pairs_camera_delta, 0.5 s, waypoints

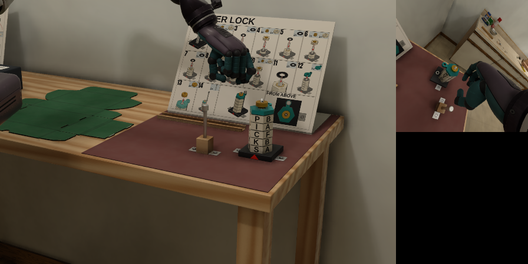R 72 -103 1250, 0 95 32, 86 16 -49, 13, tips 17 27 106, 17 66 108, 7 44 74, -10 40 66, -21 39 59. Base. Camera 465, 1 -95 -32

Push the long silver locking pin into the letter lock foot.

position x=-64 y=+22 z=+15 rotation rx=+0.1 ry=-2.9 rz=-0.9 grip=-2 thumb thumb_x=+0 thumb_y=+1 thumb_z=+0 index index_x=+0 index_y=-1 index_z=+0 middle middle_x=-1 middle_y=+0 middle_z=+0 ring ring_x=+0 ring_y=+0 ring_z=-1 little little_x=+0 little_y=+0 little_z=+0 | base forward=+0 left=+0 turn_left=+0.0
